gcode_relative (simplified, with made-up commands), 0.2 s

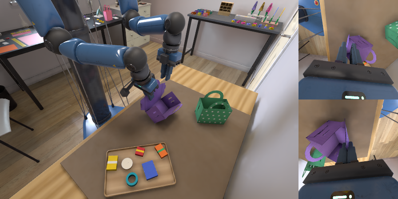R 480 -21 126, 1 34 -94, -100 1 -1, 6. L 481 92 173, 0 -10 -99, 100 -1 0, 15. Base. Camera 768 -385 552, -45 56 -69, 77 64 2

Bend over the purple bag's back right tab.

T1 G91 G1 X0.0 Y0.0 Z0.0 A0.0 B0.0 C0.0 S6.1
T2 G91 G1 X0.6 Y19.3 Z-11.6 A4.0 B0.0 C0.1 S18.5
